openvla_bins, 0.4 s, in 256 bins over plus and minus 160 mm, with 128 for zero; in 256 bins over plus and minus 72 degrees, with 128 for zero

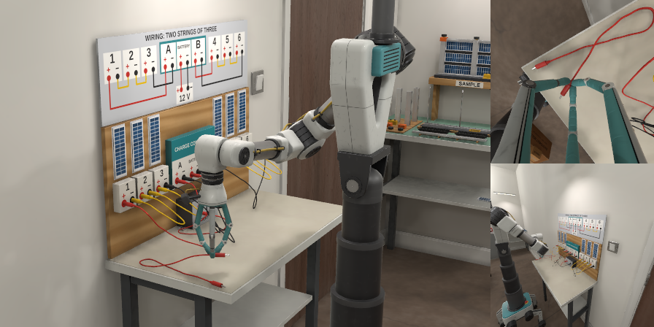R -90 244 1955, -1 96 27, -3 -27 96, 4, tips 0 -12 199, 3 3 199, -7 6 198. Base. Camera 1631, 0 -96 -27

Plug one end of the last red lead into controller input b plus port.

143 70 173 128 89 116 0 128 128 128 128 128 128 128 128 128 128 128 128
